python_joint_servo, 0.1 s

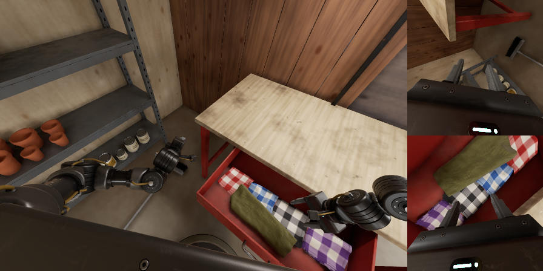R joints 80 66 -120 132 -43 -25 17, 333 -315 830, 12 26 -96, 82 52 25, 69. L joints 36 34 -86 114 63 -73 -83, 544 207 851, 80 6 -60, -59 32 -74, 50. Torso joints 768. Base. Camera 125 14 1458, 63 12 -77, 18 -98 0
right.servo_j([1.404, 1.156, -2.101, 2.300, -0.745, -0.438, 0.303])
right.gripper.move(0.069)
left.servo_j([0.622, 0.601, -1.499, 1.994, 1.098, -1.275, -1.454])
left.gripper.move(0.050)
torso.move(0.768)
base.move(0.000, 0.000, 0.000)

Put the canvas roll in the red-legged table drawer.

right.servo_j([1.349, 1.223, -2.092, 2.293, -0.648, -0.415, 0.333])
left.servo_j([0.622, 0.601, -1.500, 1.994, 1.100, -1.275, -1.455])
